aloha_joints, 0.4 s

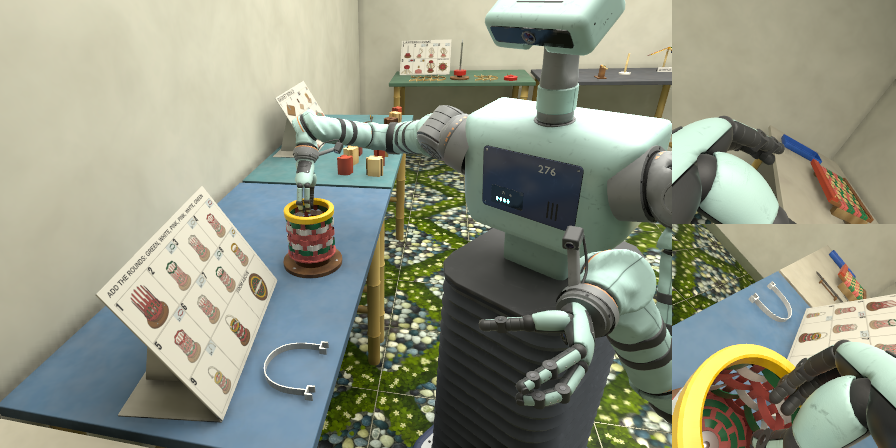R joints -35 60 54 119 131 -94 -11, 264 -482 168, 0 1 -100, 80 60 0, 23, tips 13 21 105, 18 57 105, 3 57 105. L joints 22 18 -5 142 18 -86 130, 503 199 295, 80 -58 -15, -58 -81 -3, 81, tips 13 10 103, 18 -89 104, 3 -89 105. Torso joints 234. Base. Camera 856 366 641, -56 -69 -46, -76 64 -5
[0.382, 0.310, -0.082, 2.471, 0.318, -1.495, 2.271, 1.00, 0.013, 0.010, 0.103, 0.018, -0.089, 0.104, 0.003, -0.089, 0.105, -0.615, 1.045, 0.948, 2.082, 2.284, -1.648, -0.186, 0.29, 0.013, 0.021, 0.105, 0.018, 0.057, 0.105, 0.003, 0.057, 0.105, 0.234, 0.000, 0.000, 0.000]

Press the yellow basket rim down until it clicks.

[0.382, 0.310, -0.081, 2.471, 0.318, -1.495, 2.271, 1.00, 0.013, 0.010, 0.103, 0.018, -0.089, 0.104, 0.003, -0.089, 0.105, -0.630, 1.070, 0.981, 2.079, 2.317, -1.657, -0.170, 0.29, 0.013, 0.022, 0.105, 0.018, 0.057, 0.105, 0.003, 0.057, 0.105, 0.234, 0.000, 0.000, -0.001]
